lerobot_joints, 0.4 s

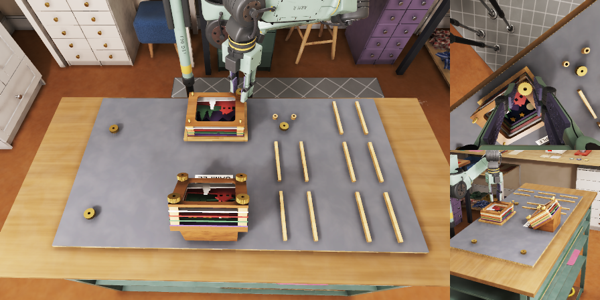R joints -71 103 52 138 52 104 154, 474 -10 957, 0 0 -100, 77 64 0, 32. Torso joints 577. Base. Camera 997 -160 1508, -52 10 -85, 22 98 -2
{"j1.pos": -71.0, "j2.pos": 103.0, "j3.pos": 51.9, "j4.pos": 138.1, "j5.pos": 52.1, "j6.pos": 103.6, "j7.pos": 154.1, "grip.pos": 27, "t1.pos": 577.3, "forward.pos": 0.0, "left.pos": 0.0, "turn_left.pos": 0.0}

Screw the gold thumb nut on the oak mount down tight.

{"j1.pos": -78.4, "j2.pos": 112.7, "j3.pos": 54.4, "j4.pos": 137.9, "j5.pos": 48.7, "j6.pos": 94.5, "j7.pos": 109.4, "grip.pos": 27, "t1.pos": 577.4, "forward.pos": -0.1, "left.pos": 0.0, "turn_left.pos": 0.0}
